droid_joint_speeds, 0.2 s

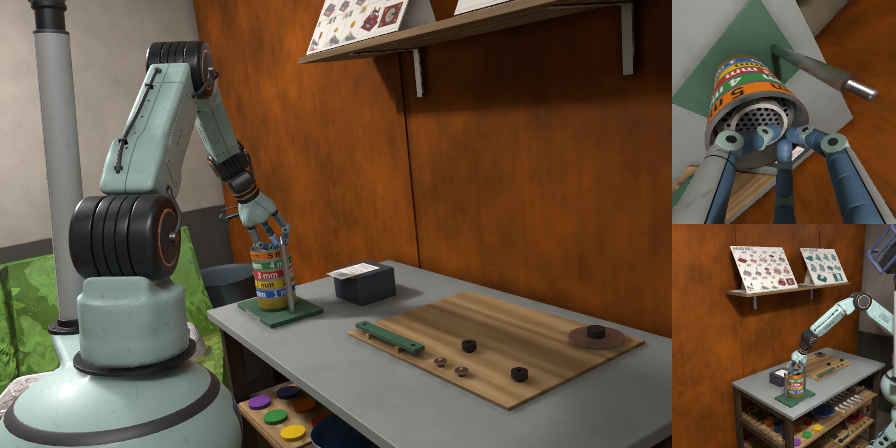R joints -55 42 84 -38 35 66, 424 509 165, 42 12 -90, 86 25 44, 7, tips 0 -13 146, 7 7 146, -9 6 145. Torso joints 299. Base. Camera -178 -878 498, 48 86 -19, 85 -50 -12

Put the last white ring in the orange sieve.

[0.00, 0.00, 0.00, 0.00, 0.00, 0.00, 0.92, 0.000, 0.000, 0.000, 0.007, 0.002, -0.002, 0.000, 0.000, 0.000, 0.000, 0.000, 0.000, 0.00]
